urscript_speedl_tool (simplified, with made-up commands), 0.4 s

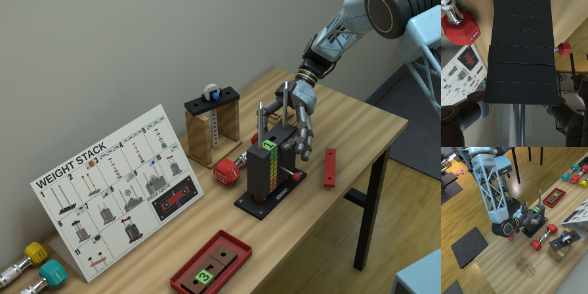R 104 988 1162, -51 56 -65, 78 -1 -62, 53, tips 0 -38 175, 30 95 176, 0 39 178, -30 94 177. Camera 1186, -3 66 75, 100 4 0

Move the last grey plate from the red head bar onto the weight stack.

speedl(in_tool([0.000, 0.000, 0.000, 0.00, 0.00, 0.00]), a=5)
rq_move(144)
set_thumb([0.000, -0.022, 0.000])
set_index([0.000, 0.054, -0.032])
set_middle([0.000, 0.015, 0.000])
set_ring([0.000, 0.056, -0.034])
